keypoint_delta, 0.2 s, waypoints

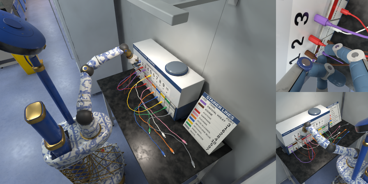R -28 810 1152, 40 87 30, -85 47 -23, 21, tips 0 28 103, 12 7 146, -12 7 147. Base. Camera 1892, -2 70 71, 100 3 0

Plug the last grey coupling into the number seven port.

R531500424517500462507505471t500500499i500500500m500500500 B500500500
